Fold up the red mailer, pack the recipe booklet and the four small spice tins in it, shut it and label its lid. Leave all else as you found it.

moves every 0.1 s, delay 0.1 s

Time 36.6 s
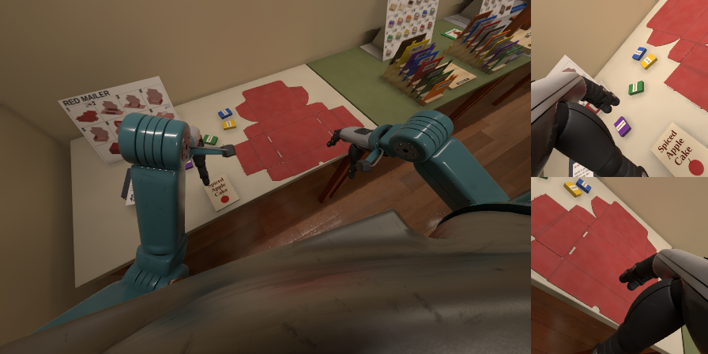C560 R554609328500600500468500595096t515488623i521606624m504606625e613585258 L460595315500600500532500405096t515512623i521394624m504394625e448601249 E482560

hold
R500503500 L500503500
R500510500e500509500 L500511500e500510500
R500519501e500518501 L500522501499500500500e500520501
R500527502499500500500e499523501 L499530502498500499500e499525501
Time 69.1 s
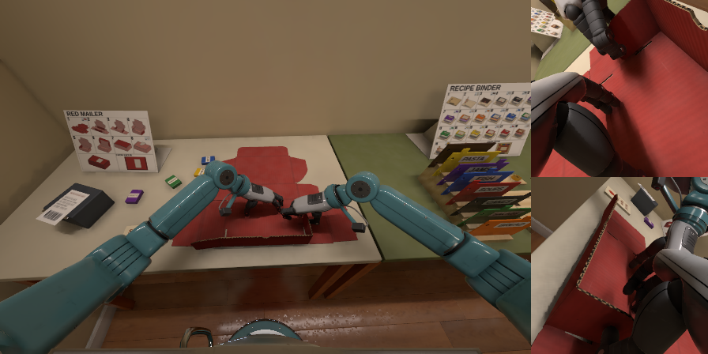C548 R523630320485599502401485508030t516516607i516578607m506544574e601588269 L498636334502600502402502482096t516508623i521396625m504396626e427595277 E500548

R474505488500486510500
R475507481499488512500
R478508477498491512500
R487506484499495508500t501501500 Lm501515502
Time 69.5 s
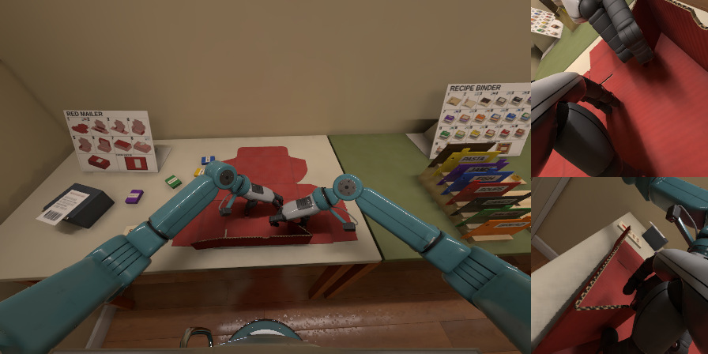C548 R513632314470595496405470488030t516516607i516578607m506544574e596593268 L498636334502600502402502482096t516508623i521396625m504396626e427595277 E500548

R497501497500500502500t500501500
R510495513500505494500
R523489523500509488500
R534484517501509487500 Lt503497500
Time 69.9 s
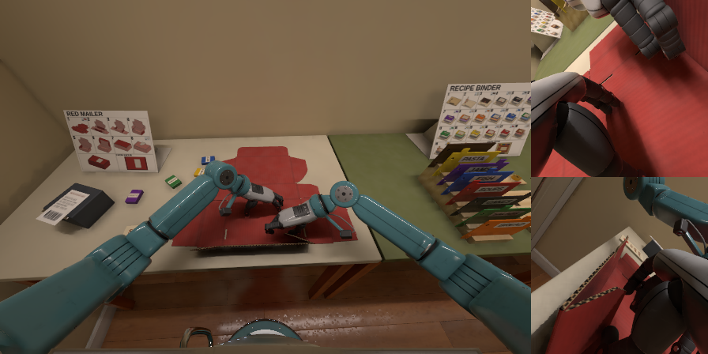C548 R513631314472596497405471490029t516517607i516578607m506544574e598590269 L498636334502600502402502482096t516508623i521396625m504396625e427595277 E500548

R540482503501507489500
R533481483500506491500
R520483466500505493500
R506490454500503496500
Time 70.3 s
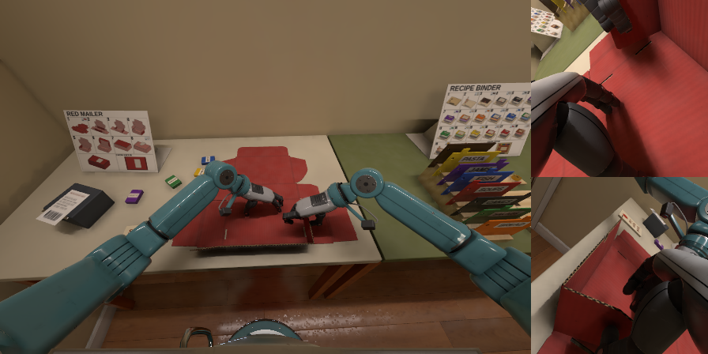C548 R528624312486599501401486501029t516517607i516578607m506544574e610583264 L498636334502600502402502482096t516508623i521396625m504396625e427595277 E500548

R495497452499502498500e518493480 Lm502515502
R487509463e506502487
R483518480
R483518502
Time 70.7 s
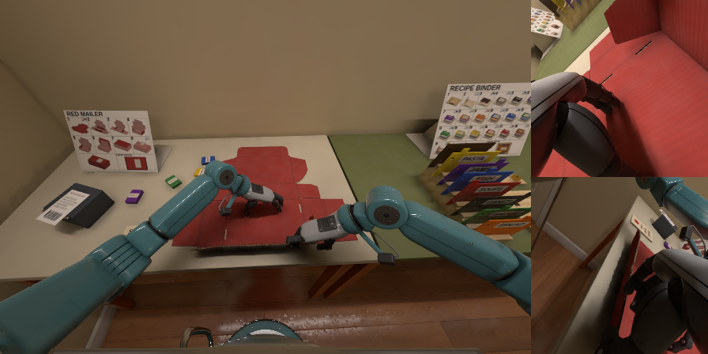C548 R526624295490599501401490503029t516517607i516578607m506544574e614584258 L498636334502600502402502481096t516508623i521396625m504396625e427595277 E500548

R487511519 Lm501515501
R492500529
R497493531
R498495523 Lt503497501
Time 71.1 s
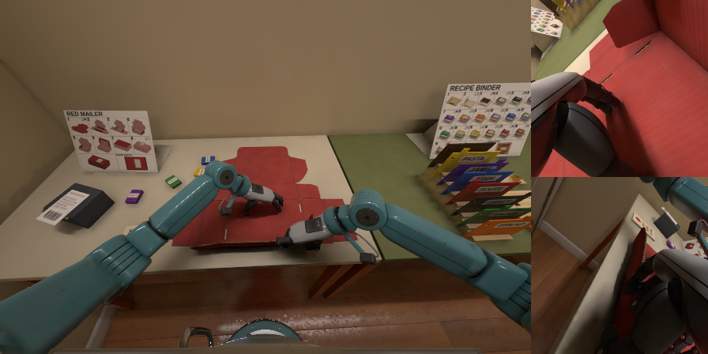C548 R521627302489599500401489503029t516517607i516577607m506543573e607586264 L498636334501600502402502481096t516508622i521396625m504396625e427595277 E500548

R500496508m500500501
R506489492
R513480483 Lm502515503
R522476492
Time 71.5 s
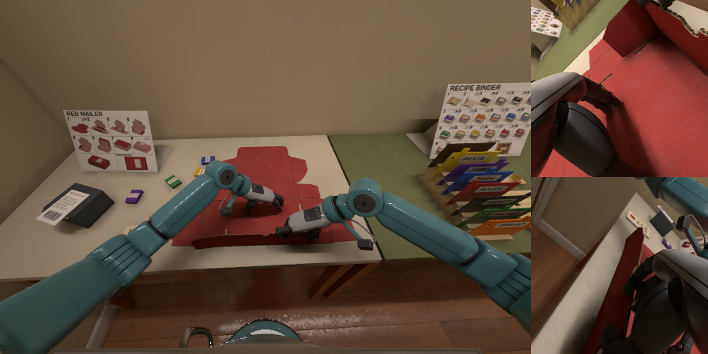C548 R522623303489599501401489503029t516517607i516577607m506543574e611583263 L498636334501600502402502482096t516508623i521396625m504396624e428595277 E500548

R529478511
R531485528
R529493537
R524504542
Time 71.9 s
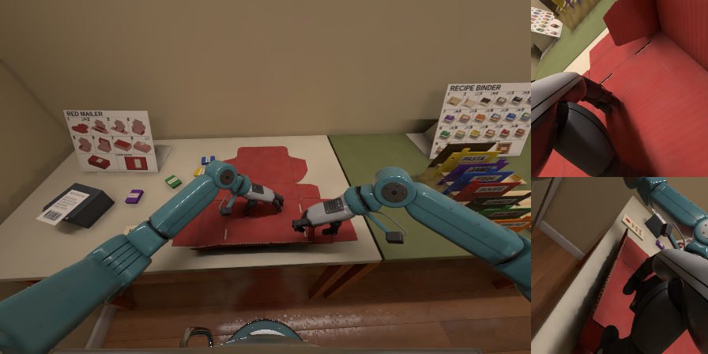C548 R534615308489599500401489503029t516517607i516577607m506543574e615577264 L498636334502600502402502481096t516508623i521396625m504396625e428595277 E500548

R519514544
R516518545
R515519545
R513520545501502499500
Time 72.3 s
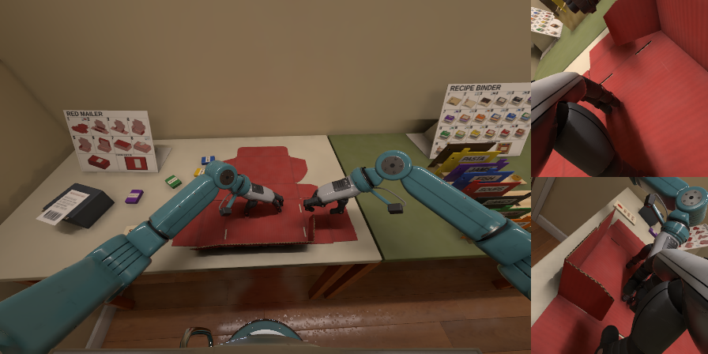C548 R542620326489599500401489503029t516517607i516577607m506543574e609579271 L498636334502600502402502481096t516508623i521396625m504395625e427595277 E500548

R511521545501505499500
R508522546501509499500
R506523546501512499500
R505523546500514499500
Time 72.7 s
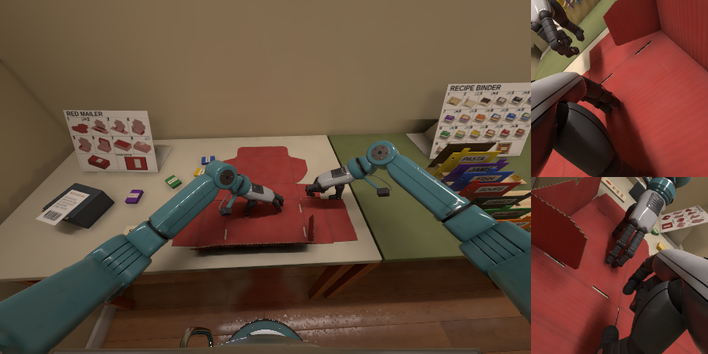C548 R547629345489599501401489512029t516517607i516577607m506543574e598580280 L498636334502600502402502481096t516508623i521396625m504396625e427595277 E500548

R504521544501514499500 Lm501515503
R502514528501509499500
R500506511501504499500
hold
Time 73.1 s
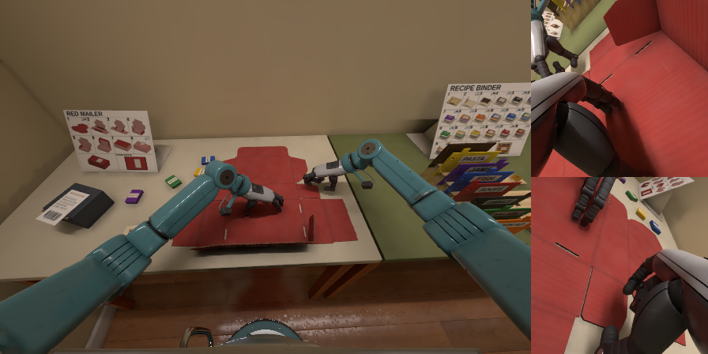C548 R548636359489599502404489526029t516517607i516577607m506543574e589578287 L498636334502600502402502482096t516508623i521396625m504396625e428595277 E500548

hold
hold
hold
hold
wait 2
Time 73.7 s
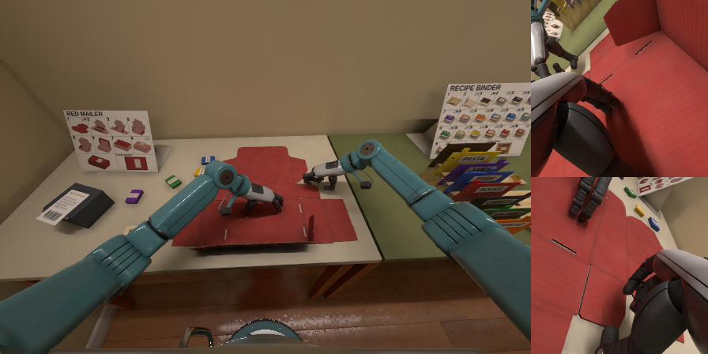C548 R548636359490599503404489527029t516517607i516577607m506543574e589579286 L498636334502600502402502482096t516508623i521396625m504396625e427595277 E500548

hold
hold
hold
hold
Lm501514502
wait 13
Lm501514501
hold
hold
hold
Lm501514502
Lm501514503
hold
hold
hold
hold
hold
hold
R498508501
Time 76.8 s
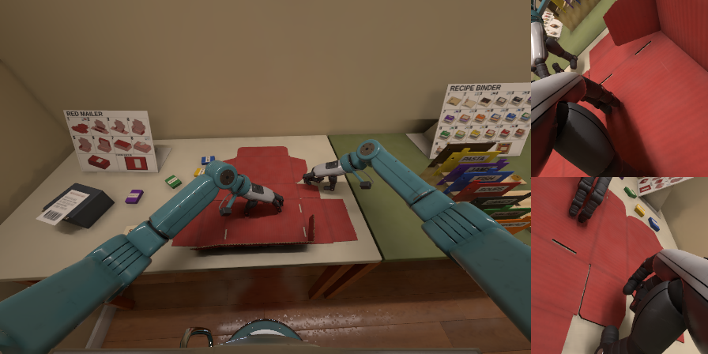C548 R548636359490599503404489527029t516517607i516577607m506543574e589579286 L498636334502600502402502482096t516508623i521396625m504396625e428595277 E500548

R496516501
R496517501
R496512501
R495507501
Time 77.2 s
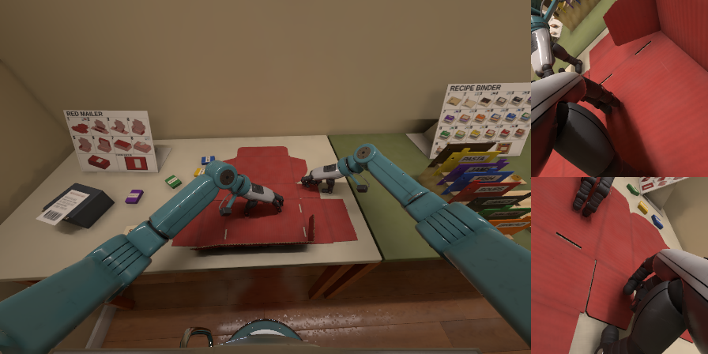C548 R547641359490599503404489527029t516517607i516577607m506543574e586580287 L498636334502600502402502482096t516508623i521396625m504396625e428595277 E500548

R492505500t500499500
R489505500 Lm502514503
R489505499
R491505499
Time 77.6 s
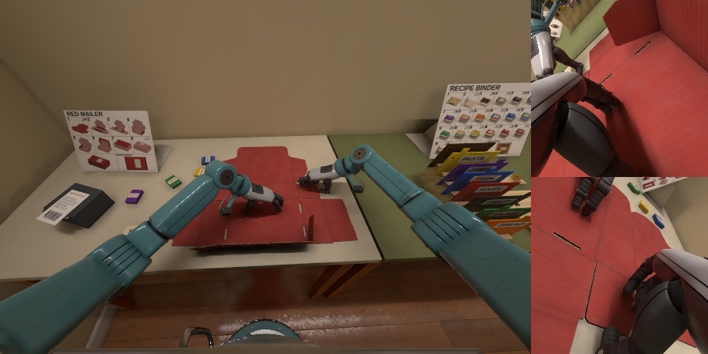C548 R544641360491600503404490527030t515515607i516577607m506543574e585580287 L498636334502600502402502482096t516508623i521396625m504396625e427595277 E500548

R493505499
R494503499500500504500t502502499
R495500499501500506500
R496497500501500507500t503503499
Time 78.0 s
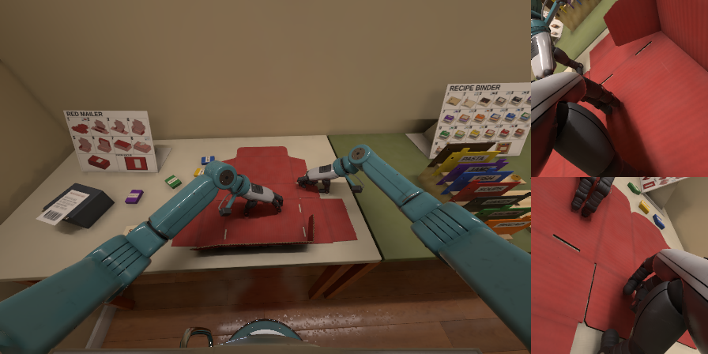C548 R544640359489599504404488527031t514515607i516577607m506543574e586581287 L498636334502600502402503481096t518508623i521396625m505398626e427595277 E500548

R495495500501500507500 Lm501510502
R495493500502500508500t504503499
R495492500502500508500
R496489500503500512500t503503498 Lt500497501m500507503
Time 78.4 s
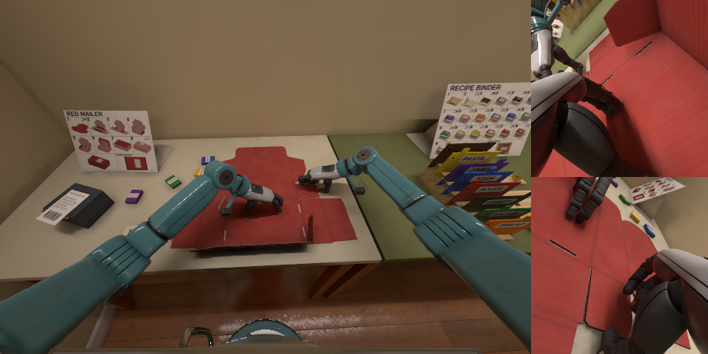C548 R543638359479598506406478526030t515515607i516578607m506543574e587582285 L498636334502600502402502481096t519508623i521396625m505399625e427595277 E500548

R494485499504500516500t503503498 Lt499497501
R492482498505500519500 Lm500506503
R490481499505500519500 Lm500505502
R486481499503500515500t503502499e502506494 Lt499497500m500504502
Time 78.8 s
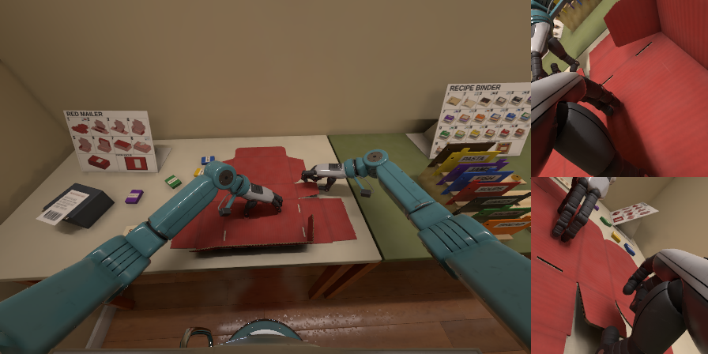C548 R542631359459590512413457524029t515517606i516578607m506543574e588585282 L497636334502600502402503481095t518508623i521396625m505400626e427595277 E500548

R481482499502500510500e502504495 Lm499503502
R475484499500500503500 Lm499502502
R470488499498499497500t502499500 Lt499498500
R465493500497496492500t502498501 Lt499499500m500502502
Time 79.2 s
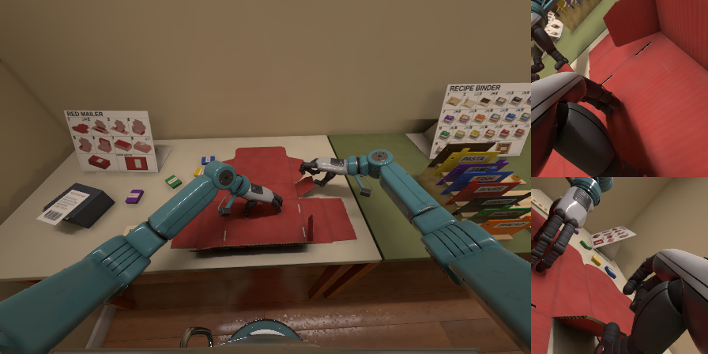C548 R535622359450586514418448523026t517520605i516578607m506543574e589585282 L497636334502600502402502481095t518507623i521396625m504398625e427595277 E500548

R462499500497493490500t502497501 Lt499499500
R461507499497491489500t501496501 Lm500501502
R463514498498490488500t500494501
R466518499498491489500t499496501 Lm500501502
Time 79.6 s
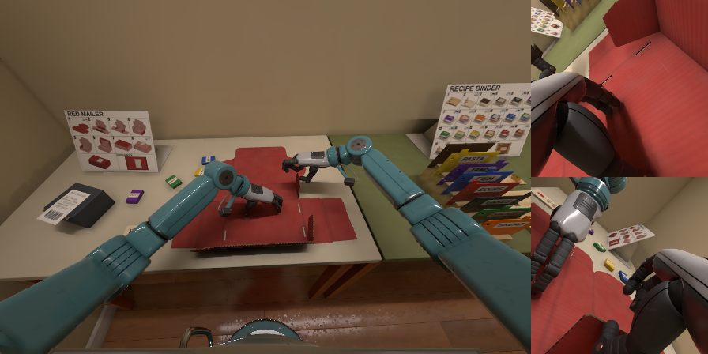C548 R520621358463593506409462516028t518518606i516578607m506543574e581581289 L498636334502600502402502481095t518507623i521396625m504398625e427595277 E500548

R470521499499491489500 Lt498499500m500500502
R474526498499491490500t498499500
R479527499500491492500 Lm500499502
R488519500500494495500
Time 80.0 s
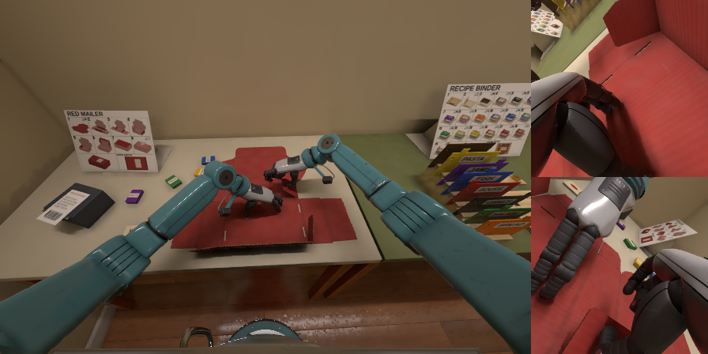C548 R509631356477597501403477503030t517515607i516578607m506543574e565577295 L497636334502600502402502481095t518507623i521396625m504398625e427595277 E500548

Rt499500500 Lt497499500m499499502
R500502501 Lm499498502
hold
Rt499501499
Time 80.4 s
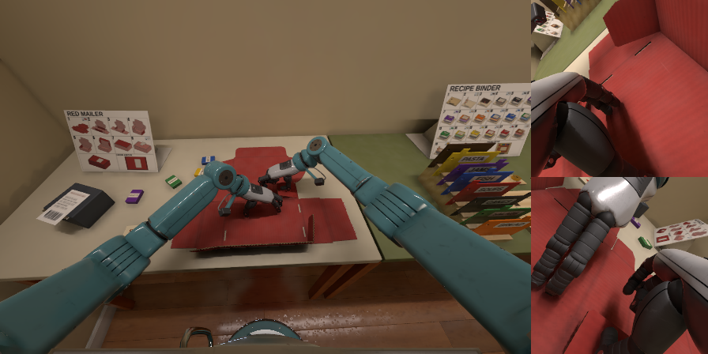C548 R507634356480598500402480500030t516515607i516578607m506543574e563576295 L497636334502600502402502481095t517506623i521396625m504397626e427595277 E500548

Lm499497501
Rt500501499 Lt497499500
hold
Lm500496501
hold
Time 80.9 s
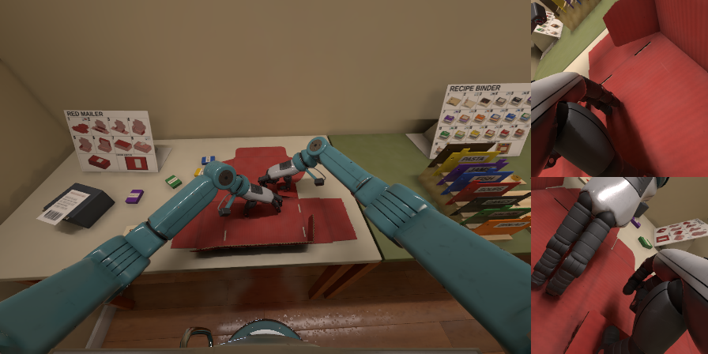C548 R507634356480598500402480500029t516517606i516578607m506543574e563576295 L497636334502600502402502481095t517506623i521396625m504397625e427595277 E500548

R501502502 Lt497500500
Lt496500500
Rt501499500 Lm499496501
R500501502 Lm499495501
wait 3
Lm500494501
hold
hold
Rt500499500
Lm499493500
Lt496499499
hold
Lt496500500
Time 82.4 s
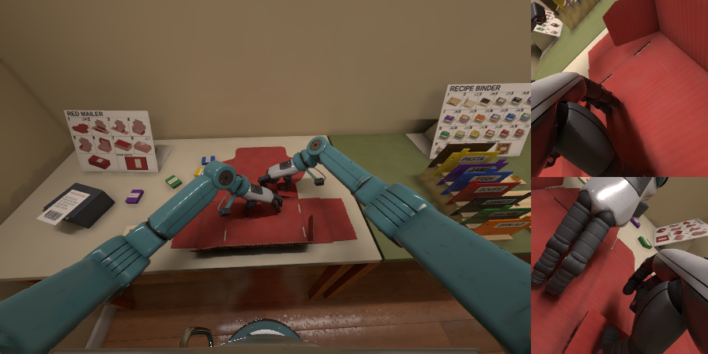C548 R507634356480598500402480500030t516516607i516578607m506543574e563576295 L497636333501600502402502481095t516506622i521396625m504396625e427595277 E500548

hold
hold
Rt499500500 Lm500493501
R502500502t500502499i500497500 Lt496500500
R511490507500498497500t500505499i500495500
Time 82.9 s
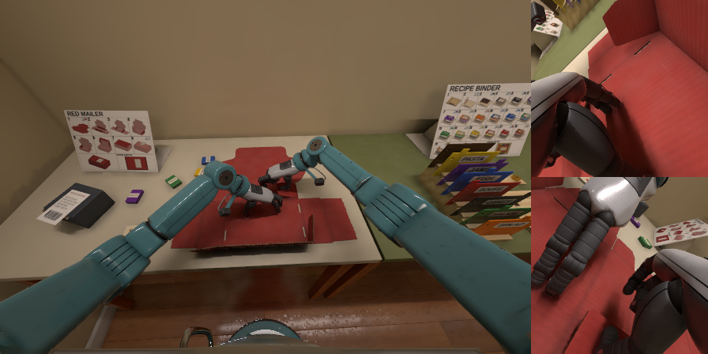C548 R507634356480598500402480500030t516516607i516577607m506543574e563576295 L497636333501600502402502481095t516506623i521396625m504396625e427595277 E500548

R521481511500497494500
R527483511500497494500t501504500i501495500
R529491507499499495500t501503500i501495500
R529497506499500496500i501495500 Lm499492500
